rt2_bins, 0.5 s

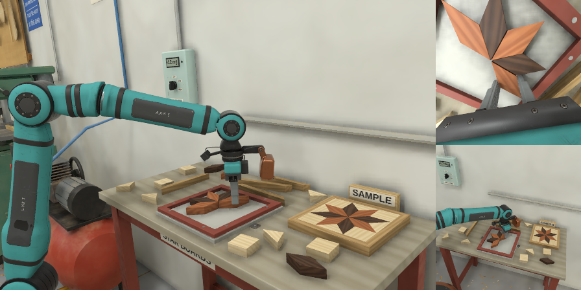R 712 -166 889, 0 0 -100, 34 94 0, 37. Camera 397 -1138 1291, 26 94 -22, 96 -29 -7

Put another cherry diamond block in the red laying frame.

0 128 130 128 128 128 128 192
